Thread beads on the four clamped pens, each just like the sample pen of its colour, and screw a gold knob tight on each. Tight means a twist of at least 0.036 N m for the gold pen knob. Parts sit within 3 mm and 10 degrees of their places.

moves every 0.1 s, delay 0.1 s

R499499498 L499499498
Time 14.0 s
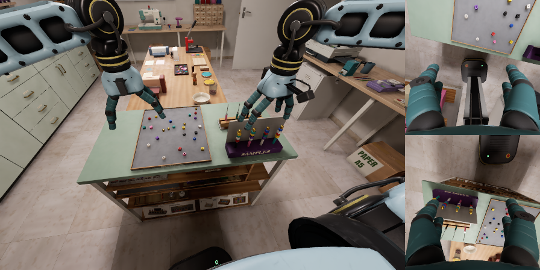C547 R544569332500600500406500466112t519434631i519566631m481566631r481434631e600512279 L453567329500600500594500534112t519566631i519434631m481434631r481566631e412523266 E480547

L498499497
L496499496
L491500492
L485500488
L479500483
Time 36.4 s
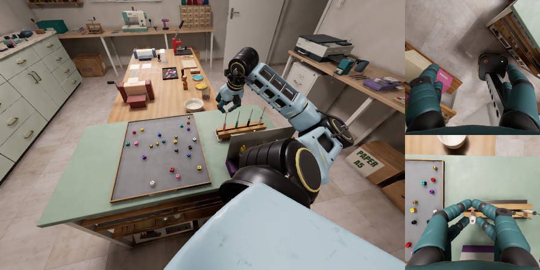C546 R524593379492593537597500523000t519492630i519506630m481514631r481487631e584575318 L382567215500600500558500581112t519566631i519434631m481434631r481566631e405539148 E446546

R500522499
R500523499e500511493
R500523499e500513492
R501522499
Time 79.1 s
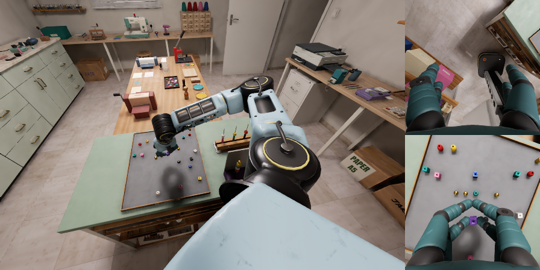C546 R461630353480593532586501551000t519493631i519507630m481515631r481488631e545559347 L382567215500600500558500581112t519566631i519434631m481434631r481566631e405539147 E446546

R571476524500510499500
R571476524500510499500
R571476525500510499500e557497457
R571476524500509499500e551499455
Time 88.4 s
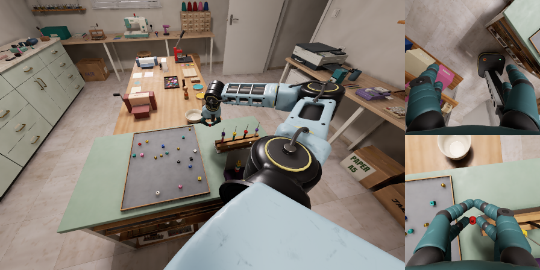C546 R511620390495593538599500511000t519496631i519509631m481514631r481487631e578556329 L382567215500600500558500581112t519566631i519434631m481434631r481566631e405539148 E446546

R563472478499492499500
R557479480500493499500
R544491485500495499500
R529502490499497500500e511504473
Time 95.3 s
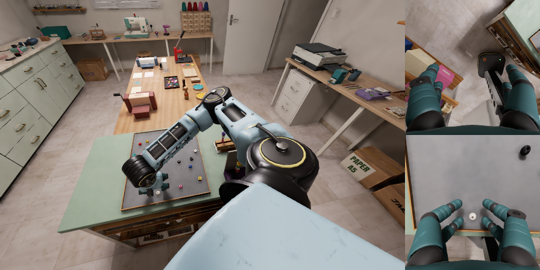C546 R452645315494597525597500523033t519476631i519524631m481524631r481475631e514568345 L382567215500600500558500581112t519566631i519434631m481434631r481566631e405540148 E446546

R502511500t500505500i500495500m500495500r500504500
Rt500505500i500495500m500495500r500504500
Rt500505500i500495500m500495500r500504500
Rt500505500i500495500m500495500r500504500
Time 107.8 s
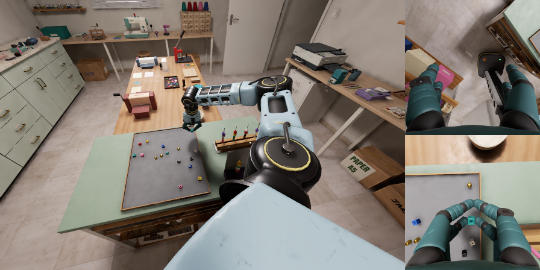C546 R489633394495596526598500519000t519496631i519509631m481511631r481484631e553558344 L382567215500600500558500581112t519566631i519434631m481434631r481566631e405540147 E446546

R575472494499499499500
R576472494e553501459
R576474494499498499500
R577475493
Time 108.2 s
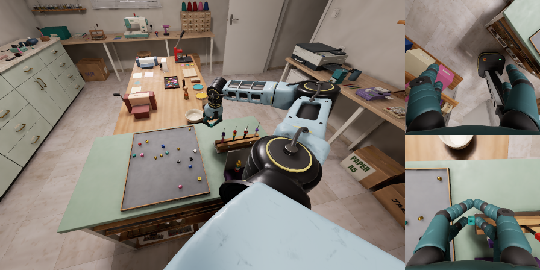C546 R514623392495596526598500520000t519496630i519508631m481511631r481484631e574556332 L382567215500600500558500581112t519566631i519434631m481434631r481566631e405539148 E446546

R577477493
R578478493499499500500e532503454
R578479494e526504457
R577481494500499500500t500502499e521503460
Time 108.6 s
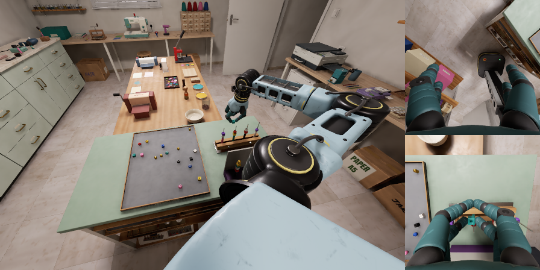C546 R541615390494597525598501521000t519496630i519508631m481511631r481484631e588557316 L382567215500600500558500581112t519566631i519434631m481434631r481566631e404539148 E446546

R572484494500499499500e515503467
R564488494500499499500
R547497495
R531504497
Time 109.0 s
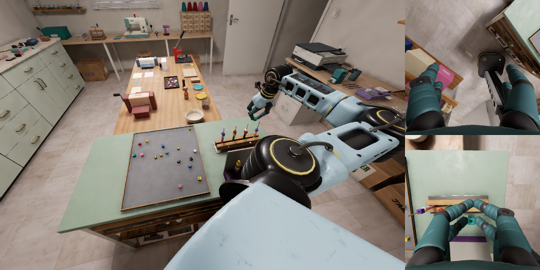C546 R565610388494597525597501523000t519495630i519508631m481511631r481484631e594558304 L381567215500600500558500581112t519566631i519434631m481434631r481566631e404540148 E446546

R516506498
Ri500497498
hold
hold
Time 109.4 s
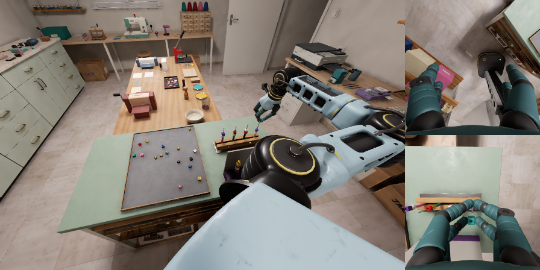C546 R570612388494597525597500523000t519495630i519509630m481511631r481484631e595558301 L381567215500600500558500581112t519566631i519434631m481434631r481566631e404539148 E446546

Ri500497499
R500499500
R500501504
R499502508
R499503507
R500503504
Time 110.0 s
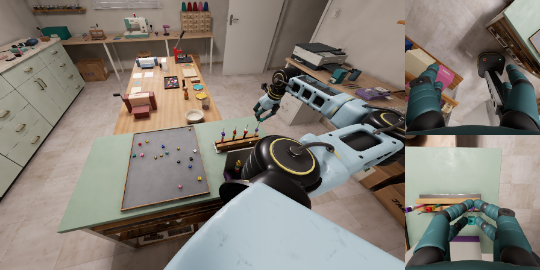C546 R570612389494597525597500523000t519496630i519509630m481511631r481484631e595558302 L381567215500600500558500581112t519566631i519434631m481434631r481566631e404539148 E446546

R500504500
R501505499
R500506499
R501508499
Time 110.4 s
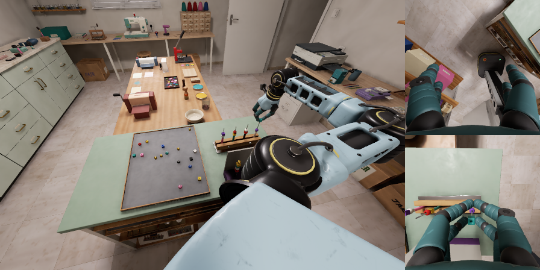C546 R570614391494597525597500523000t519496630i519509630m481511631r481484631e594558303 L381567215500600500558500581112t519566631i519434631m481434631r481566631e404539148 E446546

R500514499i500496499
R500520499e499506502
R500524499
R500524499
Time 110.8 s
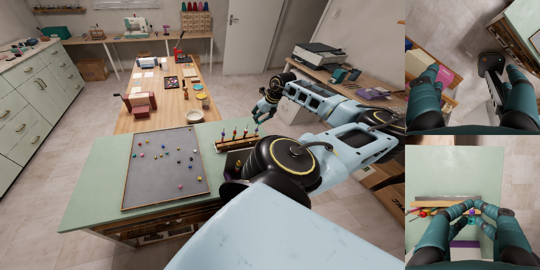C546 R570618391494597525597500523000t519496630i519509631m481511631r481484631e594559303 L381567215500600500558500581112t519566631i519434631m481434631r481566631e404539148 E446546

R501519499
R501512499
R500506499
hold
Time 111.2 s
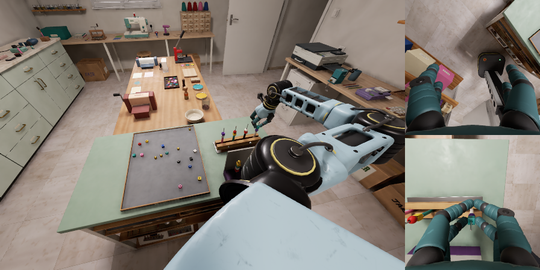C546 R570625391494597525597500523000t519496630i519509631m481511631r481484631e594560304 L381567215500600500558500581112t519566631i519434631m481434631r481566631e404539148 E446546

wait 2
Ri500497499
R500497499t500496500i500502499m500500499r500501499
R500490499t500485501i500512500m500508500r500495500
R501481499t500479501i500517501m500513501r500491501
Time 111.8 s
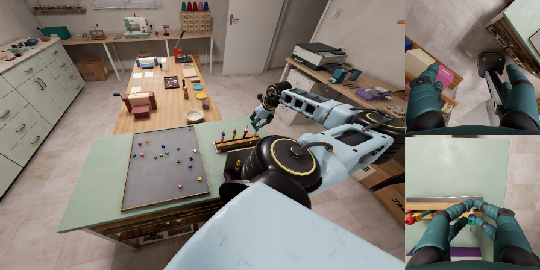C546 R570626391494597525597500523000t519495630i519509630m481511631r481484631e594560304 L381567215500600500558500581112t519566631i519434631m481434631r481566631e404539148 E446546

R501469498i500515501m500512501r500491501e501498498
R498460499500499500500m500508500
R485461498500498500500
R468470498500496500500i500501500r500499500
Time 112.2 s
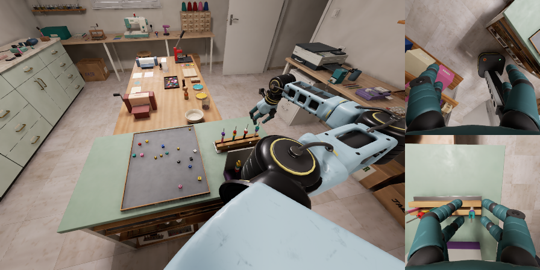C546 R570617391494597525597500523035t519474631i519525631m481524632r481476631e594559303 L381567215500600500558500581112t519566631i519434631m481434631r481566631e404539148 E446546

R448487497501494500500
R435502497501492501500t500501500i500499500e492500519
R428511496502491501500e488502525
R426514496502490501500e485501529
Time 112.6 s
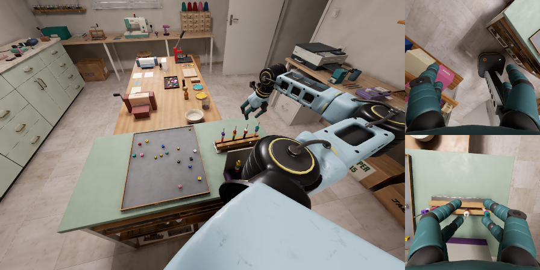C546 R555610390493596526596500529036t519474631i519526631m481525631r481475631e593557307 L381567215500600500558500581112t519566631i519434631m481434631r481566631e404539148 E446546

R425515496502490501500e480500534
R425515496502490501500
R425515496502490502500
R425515495501490502500
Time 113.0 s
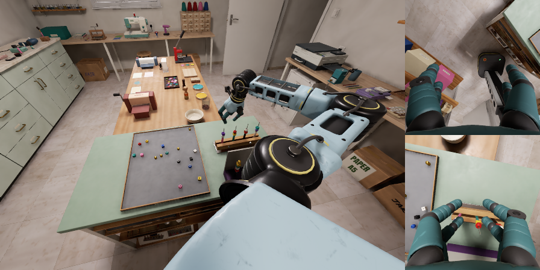C546 R528616389489596527592499540035t519475631i519525631m481525631r481475631e586557319 L381567215500600500558500581112t519566631i519434631m481434631r481566631e404539148 E446546

R425514496501491502500
R425514496502491502500
R426515496502490502500
R426515496502490502500
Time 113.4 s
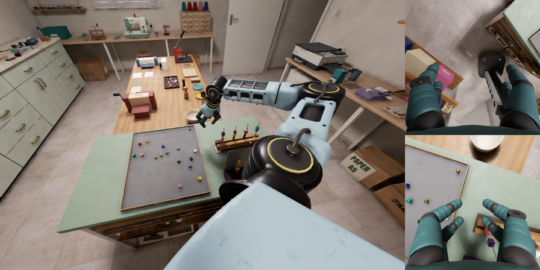C546 R502621388485595526587500550035t519475631i519525631m481525631r481475631e574556333 L382567215500600500558500581112t519566631i519434631m481434631r481566631e404539148 E446546

R425515496502490502500
R425514496502490502500e441501527
R425514496502491502500e436501522
R425514497502491502500
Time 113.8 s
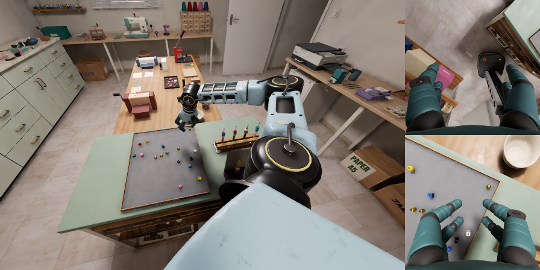C546 R476627387481595526580500560035t519475631i519525631m481525631r481475631e555557343 L382567215500600500558500581112t519566631i519434631m481434631r481566631e405539148 E446546

R425514497502491502500
R425514497502490502500
R426514496503490502500
R427515496503490503500
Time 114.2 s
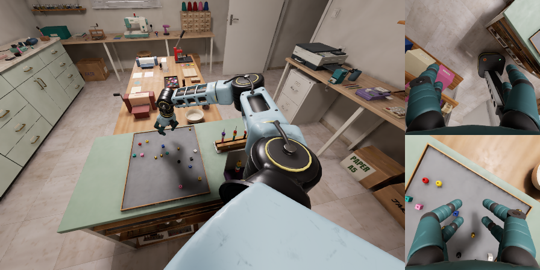C546 R449632386477594524573500569035t519475631i519525631m481525631r481475631e532559348 L382567215500600500558500581112t519566631i519434631m481434631r481566631e405539148 E446546

R434517497502492503500
R445520497502493502500
R463520498502495502500
R479518499
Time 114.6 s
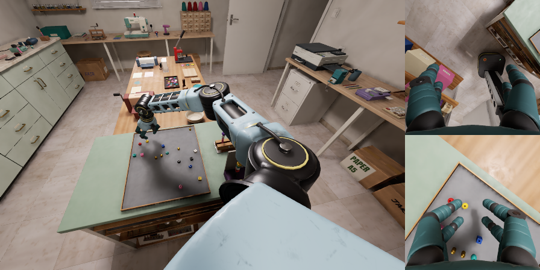C546 R426638385473593523565500576035t519475631i519525631m481525631r481475631e509564344 L382567215500600500558500581112t519566631i519434631m481434631r481566631e405539148 E446546

R491512501
hold
hold
hold
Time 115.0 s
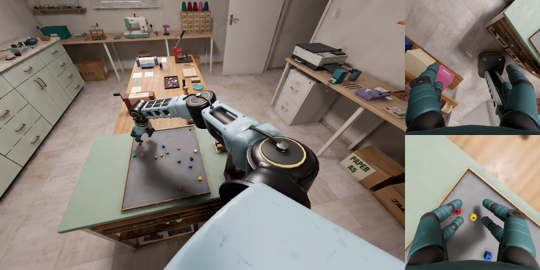C546 R420644385471593523563500577035t519475631i519525631m481525631r481475631e501568340 L382567215500600500558500581112t519566631i519434631m481434631r481566631e405539147 E446546

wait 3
R502499500
hold
R502499500
hold
hold
R502506499t500506500i500494500m500495500r500506500
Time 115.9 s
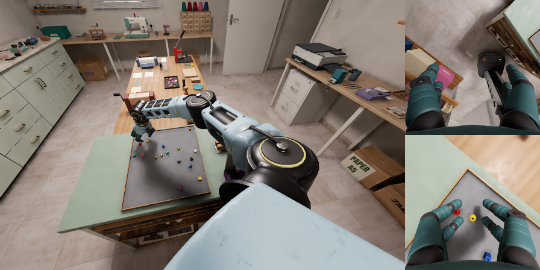C546 R420644385471593524563500577035t519475631i519525631m481525631r481475631e502568340 L382567215500600500558500581112t519566631i519434631m481434631r481566631e405539147 E446546

R502513499
R502514499t500506500i500494500m500495500r500506500
R502511499t500506500i500494500m500495500r500506500
Rt500506500i500494500m500495500r500506500
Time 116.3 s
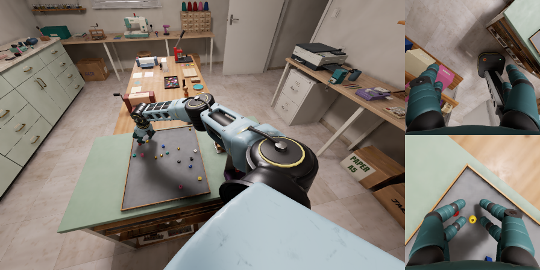C546 R420648385471593524563500577022t519481631i519519631m481520631r481481631e501570339 L382567215500600500558500581112t519566631i519434631m481434631r481566631e405539147 E446546

Rt500506500i500494500m500495500r500506500
Rt500506500i500494500m500495500r500506500
Rt500506500i500494500m500495500r500506500
Rt500506500i500494500m500498500r500503500
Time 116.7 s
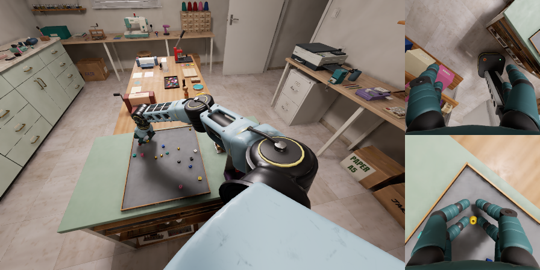C546 R420648385471593524563500577007t519489631i519512631m481515631r481487632e500571339 L382567215500600500558500581112t519566631i519434631m481434631r481566631e405540148 E446546

Rt500506500i500494500m500500499r500500499
Ri500494500r500500499
Rt500503498i500496498m500493498r500508497
Ri500496497
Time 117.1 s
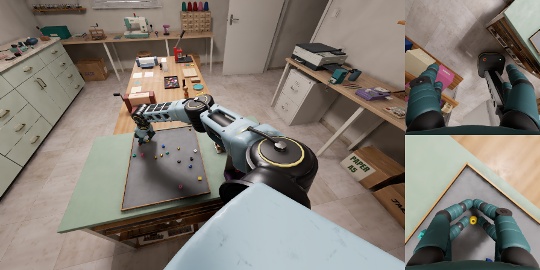C546 R420648385471593524563500577000t519494632i519507632m481515631r481487631e500571339 L382567215500600500558500581112t519566631i519434631m481434631r481566631e405539148 E446546

hold
hold
Rt500502499
R501497499
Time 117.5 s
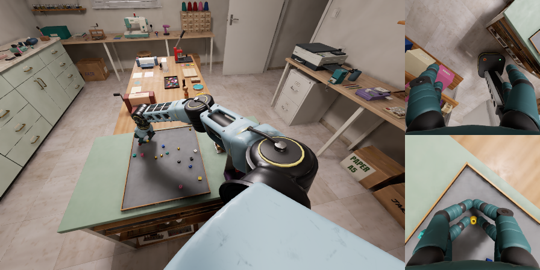C546 R420648385471593524563500577000t519494631i519507631m481515631r481489631e500571339 L382567215500600500558500581112t519566631i519434631m481434631r481566631e405540148 E446546

R501490499
R505481499
R514472499500502500500
R529468497500505500500
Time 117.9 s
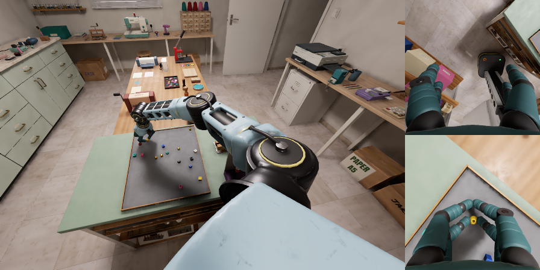C546 R421644385471593524563500577000t519494631i519507630m481515631r481489631e502569340 L382567215500600500558500581112t519566631i519434631m481434631r481566631e405539147 E446546

R548469496500508500500
R563474494499511500500e565476517
R571477493499512500500
R574478492499513499500
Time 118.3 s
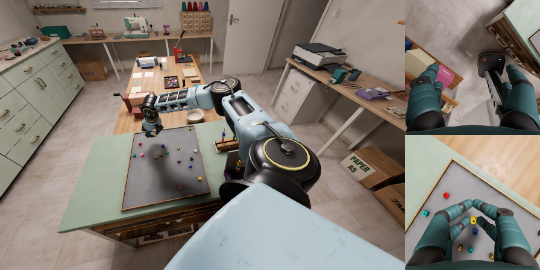C546 R437634384473592528571500571000t519494631i519507630m481515631r481489631e519561347 L382567215500600500558500581112t519566631i519434631m481434631r481566631e405540147 E446546

R574479492499513499500
R573478493499513499500
R573478493499513499500
R573478493499513499500
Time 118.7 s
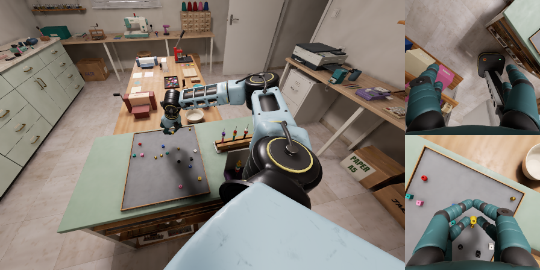C546 R462627382477592531581500559000t519494631i519507630m481515631r481489631e544557347 L382567215500600500558500581112t519566631i519434631m481434631r481566631e405539148 E446546

R573479493499513499500
R573479493499513499500
R573479493499513499500
R573479493499514499500e551506458
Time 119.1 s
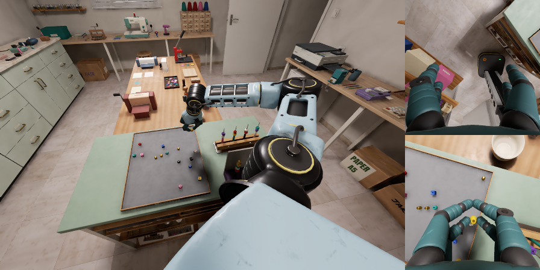C546 R487619379482592534589500546000t519494631i519507630m481515631r481489631e566556338 L382567215500600500558500581112t519566631i519434631m481434631r481566631e405539148 E446546

R573478493499514499500
R570480493499513499500
R564483493499511499500
R553488495500509499500e526505461
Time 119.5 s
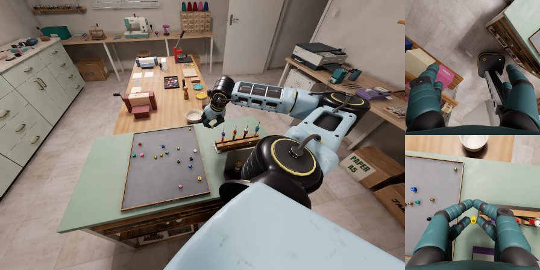C546 R512612377488593536595501531000t519494631i519507630m481515631r481489631e584558322 L382567215500600500558500581112t519566631i519434631m481434631r481566631e404539148 E446546

R539496496500507499500
R525502498500505499500
R513503498
R506502499
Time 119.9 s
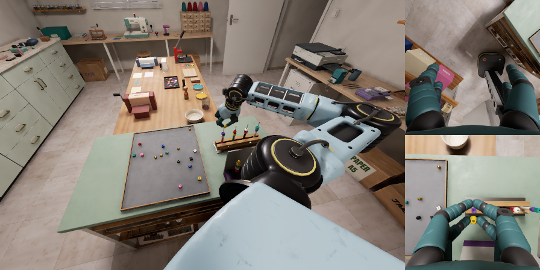C546 R525611376491593537597500524000t519494631i519507630m481515631r481489631e591559311 L381567215500600500558500581112t519566631i519434631m481434631r481566631e404539148 E446546

Rt500501499i500497499
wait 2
Rt500502500
hold
R500500499
Rt500502499
hold
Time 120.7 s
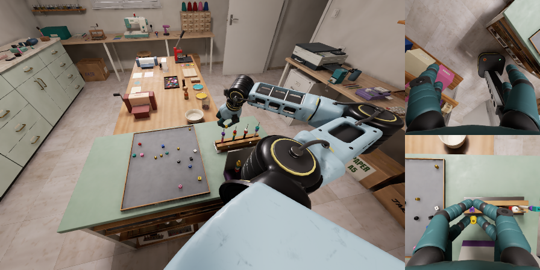C546 R526611376492593537597500523000t519494631i519507631m481515631r481489631e591559310 L381567215500600500558500581112t519566631i519434631m481434631r481566631e404539148 E446546

R500499498t500502499
hold
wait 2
R498501505
R496502510
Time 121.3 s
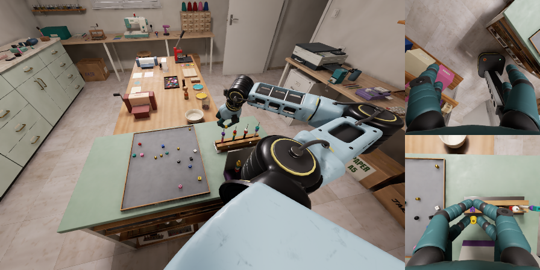C546 R525611376492593537597500523000t519494631i519507631m481515631r481489631e591559310 L382567215500600500558500581112t519566631i519434631m481434631r481566631e404539148 E446546

R497503510
R499504505
R500504501500500500500
R501504499
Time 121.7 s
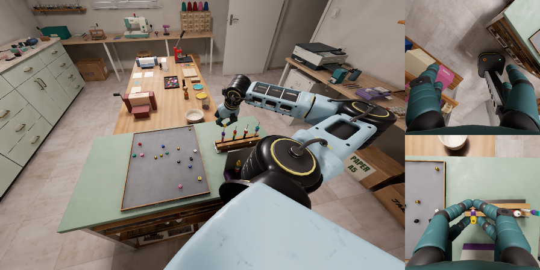C546 R524612379492593536597500523000t519494631i519507631m481515631r481489631e590559313 L382567215500600500558500581112t519566631i519434631m481434631r481566631e404539148 E446546

R501506499
R501508499
R500511499
R500514499
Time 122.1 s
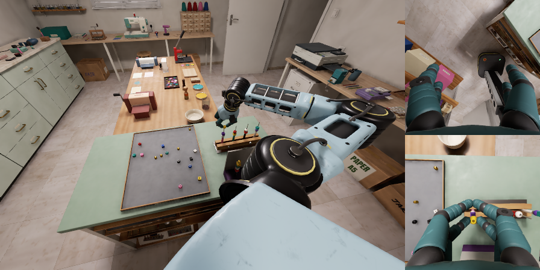C546 R524614379492593536597500523000t519494631i519507631m481515631r481489631e590558313 L382567215500600500558500581112t519566631i519434631m481434631r481566631e404539148 E446546

R501515499e499503501
R501515499
R501512499
R500509499
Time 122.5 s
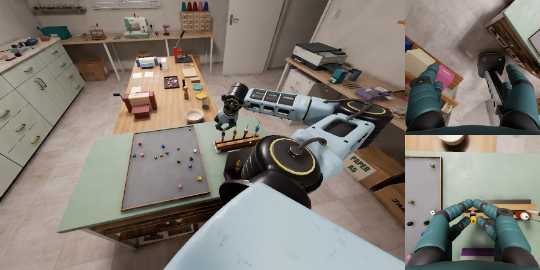C546 R524620379492593536597500523000t519494631i519507631m481515631r481489631e590559313 L382567215500600500558500581112t519566631i519434631m481434631r481566631e404539148 E446546

hold
R500502499
hold
hold
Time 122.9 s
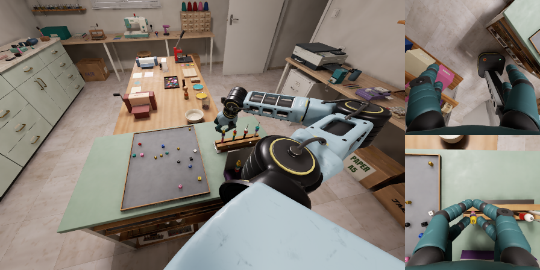C546 R524622379492593536597500523000t519494631i519507631m481515631r481489631e589559314 L382567215500600500558500581112t519566631i519434631m481434631r481566631e404539148 E446546

R501499499
R501497499t500497500i500501500m500497499r500502499
R501491499t500489500i500510500m500504499r500494499
R500481499t500484501i500516501m500508500r500488500
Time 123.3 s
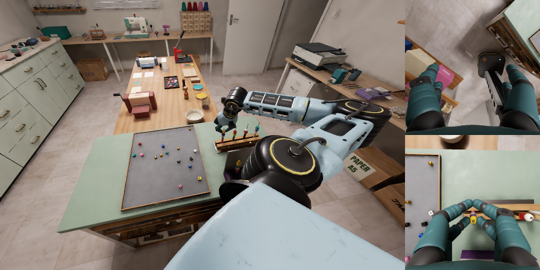C546 R524622379492593536597500523000t519493631i519507631m481515632r481489631e589559314 L382567215500600500558500581112t519566631i519434631m481434631r481566631e404539148 E446546

R500467499500501500500t500486501m500509500r500488500
R497460498500503500500t500492500i500509500m500506500r500492500e499501502
R487473494500514500500r500497500e491502514
R475495491500527500500
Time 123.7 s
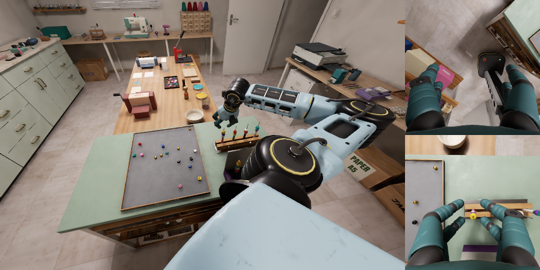C546 R524612379492593536598500522029t519477631i519522632m481523631r481477631e590558313 L382567215500600500558500581112t519566631i519434631m481434631r481566631e404539148 E446546

R466514488500536500500
R462525487500540500500
R462531486500541500500
R462535485501541500500
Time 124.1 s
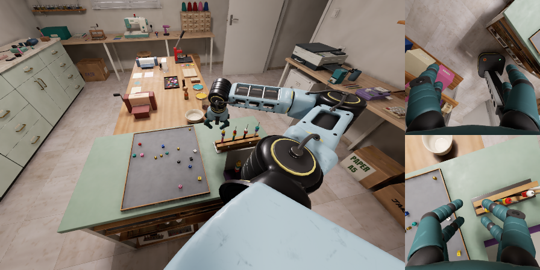C546 R514615376506593536599500485032t519476631i519524631m481524631r481476631e581558326 L382567215500600500558500581112t519566631i519434631m481434631r481566631e404539148 E446546

R463538485501541500500
R463541486501540500500
R467543487500536500500
R472543489500530500500
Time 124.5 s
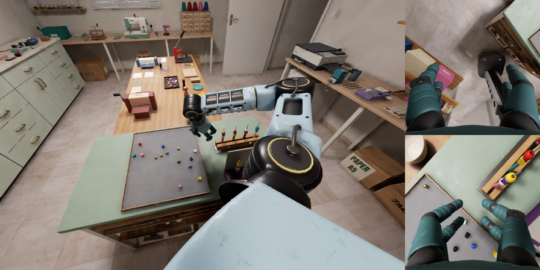C546 R501628371523593530580500439032t519476631i519524631m481524631r481476631e561557341 L382567215500600500558500581112t519566631i519434631m481434631r481566631e405539148 E446546

R482537492500520501500
R491529495500511501500
R498517498
R500507499
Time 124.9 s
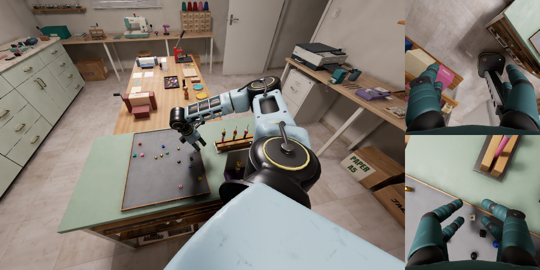C546 R494642368531593522559499419032t519476631i519524631m481524631r481476631e547560346 L382567215500600500558500581112t519566631i519434631m481434631r481566631e405539147 E446546

hold
hold
R500506500501501501500t500505500i500495500m500495500r500505500
R501513500e492500502
